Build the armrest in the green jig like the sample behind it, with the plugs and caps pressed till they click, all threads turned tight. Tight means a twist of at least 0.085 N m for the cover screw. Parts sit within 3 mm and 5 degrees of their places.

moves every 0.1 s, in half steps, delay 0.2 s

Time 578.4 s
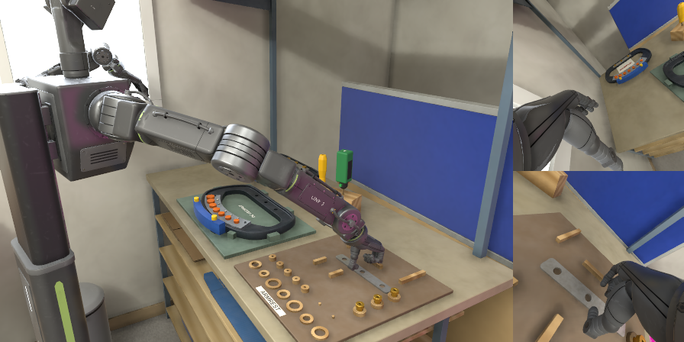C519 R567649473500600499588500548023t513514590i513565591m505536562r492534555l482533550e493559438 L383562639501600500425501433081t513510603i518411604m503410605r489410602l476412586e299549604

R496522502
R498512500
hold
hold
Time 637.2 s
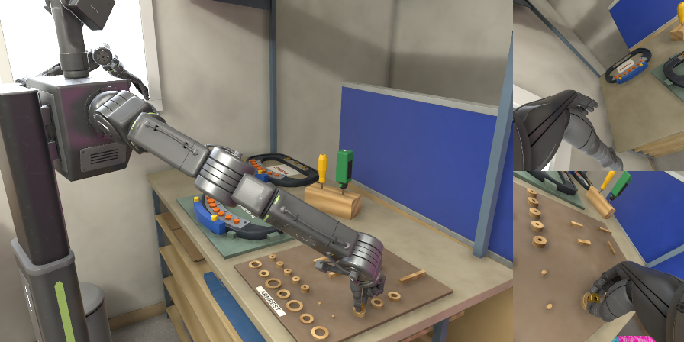C519 R556645434500600500544500590012t513526604i520550605m505551605r492534553l482533548e485567429 L383562639501600500425501433081t513510603i518411604m503410605r489410602l476412586e299549604

Rr500500498
Ri500496499r500500498l500500498
hold
Rr500500498l500500498
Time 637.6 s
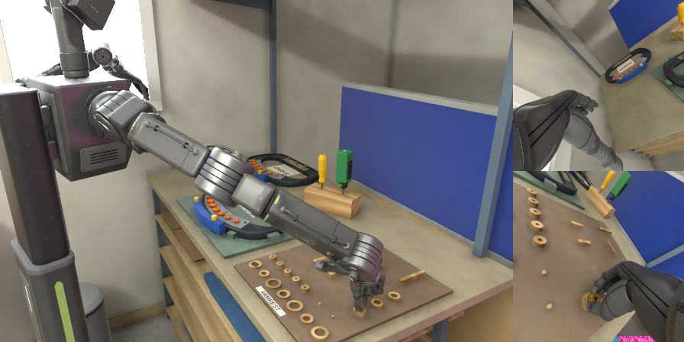C519 R556645434500600500544500590011t513526604i520549605m505551605r492533551l483533546e485567429 L383562639501600500425501433081t513510603i518411604m503410605r489410602l476412586e299549604

R498494500
R498474500e491486482
R498448504t500509498i499497499r500501498l500501499e485466465
R501424522500496498500
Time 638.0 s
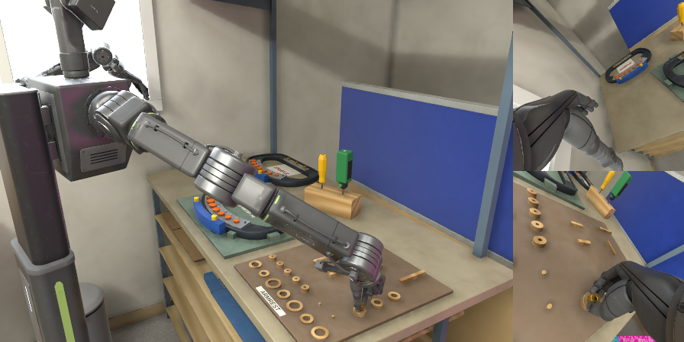C519 R556645434500600500544500590011t513526604i520549605m505551605r492533549l482533545e485567428 L383562639501600500425501433081t513510603i518411604m503410605r489410602l476412586e299549604

R504412548500492498500
R509422586502486498500
R510440614502482500500r499501499l500501499
R511456635502478500500
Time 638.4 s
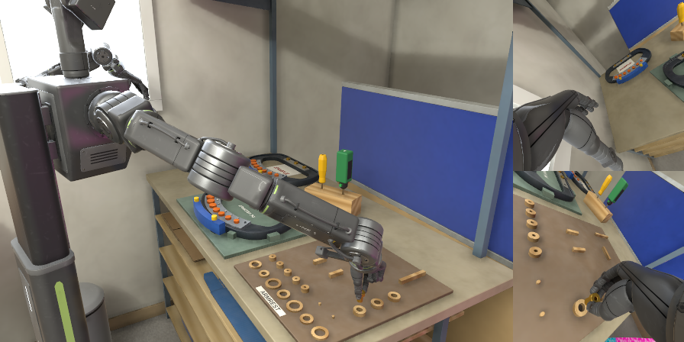C519 R556633440500600500541500591011t513526604i520549605m505551605r492534548l482534544e483558423 L383562639501600501425501433081t513510603i518411604m503410605r489410602l476412586e299549604

R511464643502476500500
R509470646500476500500
R503474646500476498500
R496478648500476498500
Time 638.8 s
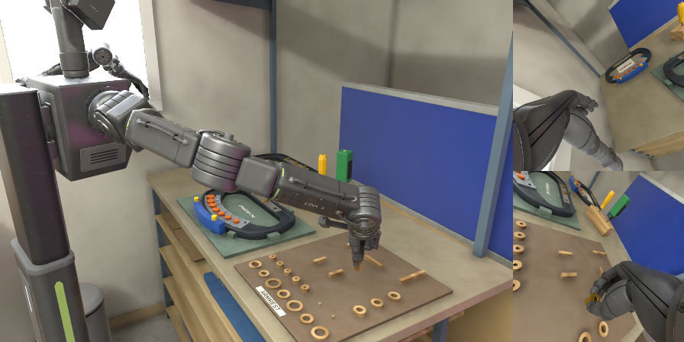C519 R558628458500600500532500595011t513526604i520549605m505551605r491535547l482535543e485560426 L383562639501600500425501433081t513510603i518411604m503410605r489410602l476412586e299549604

R490482648502476498500
R482486649502476500500
R476490649502474500500e528524561
R468492647500474500500
